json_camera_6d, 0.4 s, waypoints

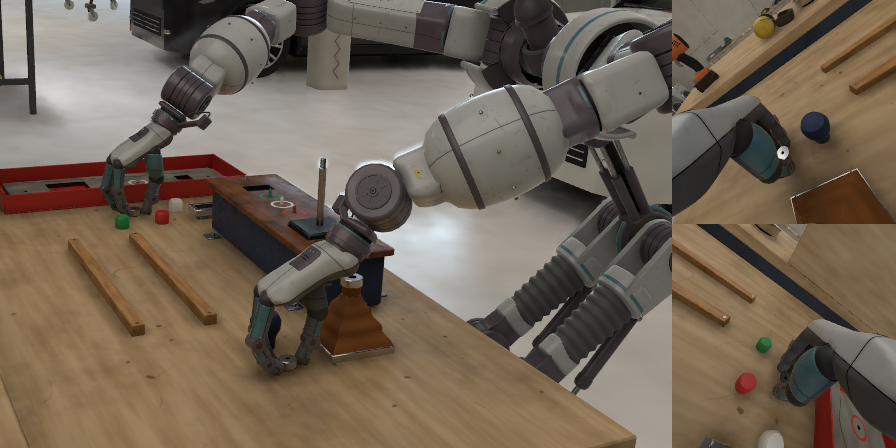R -403 -35 1915, -7 95 31, -88 9 -47, 22, tips 21 34 154, 30 76 155, 6 77 155. L -67 180 1321, -6 95 31, 88 -9 46, 25, tips 22 -35 153, 30 -79 155, 5 -81 154. Base. Camera 606, 6 -95 -31
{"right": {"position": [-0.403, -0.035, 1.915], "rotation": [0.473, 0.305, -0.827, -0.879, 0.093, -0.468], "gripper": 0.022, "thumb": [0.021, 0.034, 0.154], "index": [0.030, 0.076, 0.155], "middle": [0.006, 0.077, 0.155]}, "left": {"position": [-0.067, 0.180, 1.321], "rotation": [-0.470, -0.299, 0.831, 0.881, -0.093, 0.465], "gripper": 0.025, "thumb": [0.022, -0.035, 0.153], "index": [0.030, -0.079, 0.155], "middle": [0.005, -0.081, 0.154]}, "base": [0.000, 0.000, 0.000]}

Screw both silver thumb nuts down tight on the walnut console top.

{"right": {"position": [-0.404, -0.033, 1.916], "rotation": [0.473, 0.306, -0.826, -0.879, 0.091, -0.469], "gripper": 0.004, "thumb": [0.021, 0.044, 0.152], "index": [0.030, 0.068, 0.153], "middle": [0.006, 0.074, 0.154]}, "left": {"position": [-0.068, 0.181, 1.322], "rotation": [-0.470, -0.296, 0.832, 0.880, -0.089, 0.466], "gripper": 0.018, "thumb": [0.022, -0.036, 0.153], "index": [0.030, -0.076, 0.155], "middle": [0.005, -0.074, 0.154]}, "base": [0.000, 0.000, 0.000]}
